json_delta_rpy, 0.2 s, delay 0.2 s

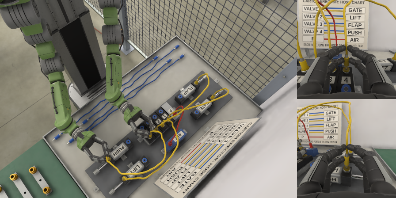R 627 -297 115, 98 17 4, 17 -98 0, 0, tips 18 -6 148, 18 9 148, -18 13 147, -18 -12 146. L 676 -82 115, 100 0 4, 0 -100 0, 1, tips 18 8 147, 18 -9 147, -18 -12 146, -18 13 146. Base. Camera 881 -294 1159, -29 28 -91, 67 74 1

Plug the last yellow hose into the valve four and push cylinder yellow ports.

{"right": {"position": {"x": -0.4, "y": -0.2, "z": -0.5}}, "left": {"position": {"x": -0.3, "y": 0.2, "z": -0.5}, "grip": 0.00}}
